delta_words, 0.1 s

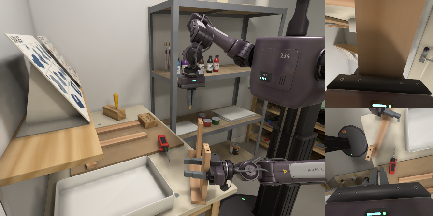R 125 276 785, 1 100 0, -95 1 -32, 6. L 87 441 547, -100 -2 9, -9 0 -100, 59. Base. Camera 574, 0 36 93, 100 1 0

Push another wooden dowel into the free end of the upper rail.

R right 4 near 54 cw 5 close 6 L right 1 down 2 tipaway 0 close 10 B500500500
